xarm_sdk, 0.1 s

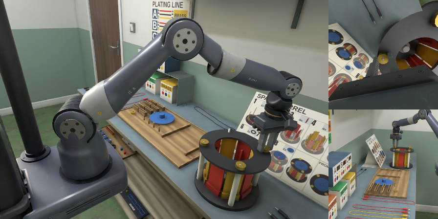R 563 -327 188, 0 0 -100, -93 36 0, 27. Base. Camera -73 -557 605, 56 70 -45, 79 -61 4
arm.set_servo_cartesian([563.4, -326.6, 187.9, -179.7, -0.2, -111.0])
arm.set_gripper_position(209)
base.move(0.0, 0.0, 0.0)

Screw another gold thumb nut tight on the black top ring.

arm.set_servo_cartesian([562.6, -326.0, 188.0, -179.8, -0.2, -111.5])
arm.set_gripper_position(302)
base.move(0.0, -0.1, 0.0)
